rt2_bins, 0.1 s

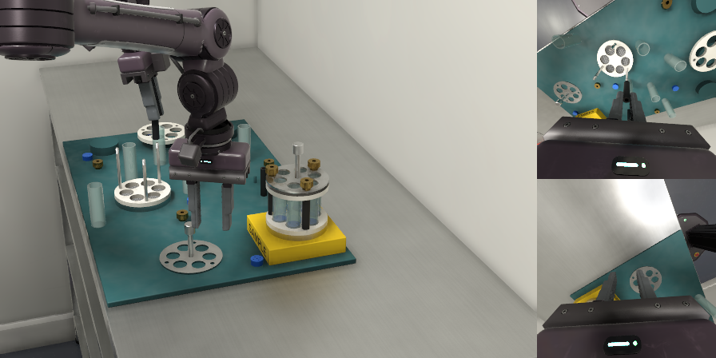R 451 -337 131, -1 0 -100, -89 46 0, 36. L 442 15 173, 16 -9 -98, 51 86 0, 11. Base. Camera 173 -1420 748, 29 85 -44, 95 -32 0

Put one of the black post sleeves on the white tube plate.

0 128 128 128 128 128 128 173 129 128 126 128 128 128 238 128 128 128
